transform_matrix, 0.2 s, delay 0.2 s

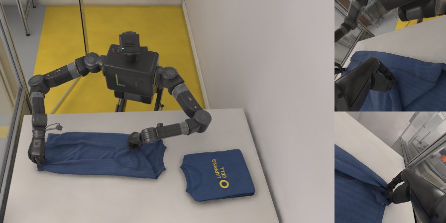R 643 -317 833, 17 3 -99, 97 17 17, 0, tips 16 36 125, 20 52 126, 9 51 127, -13 47 122, -28 48 109. L 431 135 838, 3 5 -100, 49 87 6, 0, tips 14 -36 125, 21 -50 125, 6 -48 126, -12 -47 122, -27 -49 109. Base. Camera 1531 393 2465, -65 -7 -76, -19 98 8
right matrix: -0.176 0.970 0.169 0.643 0.984 0.173 0.032 -0.317 0.002 0.172 -0.985 0.833; gripper: 0.000; thumb: 0.016 0.036 0.125; index: 0.020 0.052 0.126; middle: 0.009 0.051 0.127; ring: -0.013 0.047 0.122; little: -0.028 0.048 0.109
left matrix: -0.869 0.495 0.032 0.431 0.496 0.867 0.050 0.135 -0.003 0.059 -0.998 0.838; gripper: 0.000; thumb: 0.014 -0.036 0.125; index: 0.021 -0.050 0.125; middle: 0.006 -0.048 0.126; ring: -0.012 -0.047 0.122; little: -0.027 -0.049 0.109
base: 0.000 0.000 0.000

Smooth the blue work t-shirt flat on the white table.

right matrix: -0.185 0.954 0.236 0.641 0.983 0.180 0.044 -0.317 0.000 0.240 -0.971 0.829; thumb: 0.019 0.072 0.107; index: 0.019 0.032 0.117; middle: 0.005 0.039 0.120
left matrix: -0.861 0.507 0.046 0.425 0.509 0.857 0.076 0.131 -0.001 0.089 -0.996 0.831; thumb: 0.019 -0.073 0.107; index: 0.019 -0.029 0.115; middle: 0.004 -0.039 0.120; ring: -0.012 -0.048 0.122
